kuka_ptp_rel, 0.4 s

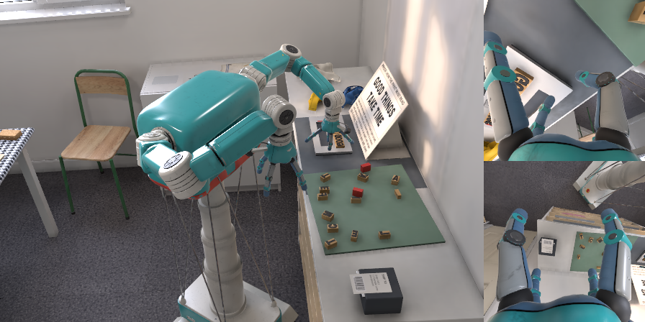R joints 99 53 -60 91 -72 110 154, 446 -183 439, 0 0 -100, 0 100 0, 126, tips 0 -73 123, 72 0 123, 0 72 123, -72 0 123. L joints -25 83 1 119 -103 74 -37, 235 510 80, -5 -3 -100, 52 -85 0, 49, tips 0 31 123, 96 0 109, 0 -32 124, -96 0 108. Torso joints 547. Base. Camera 1056 -1094 1288, -52 63 -58, 81 59 -8

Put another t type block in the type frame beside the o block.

R: PTP_REL {A1 0.08, A2 0.00, A3 0.03, A4 -0.11, A5 0.04, A6 0.09, A7 -0.05}
L: PTP_REL {A1 28.03, A2 -9.05, A3 -22.77, A4 7.15, A5 -8.95, A6 12.66, A7 -15.10}
L: GRIP(49.4)
SET_torso({t1 -0.8})
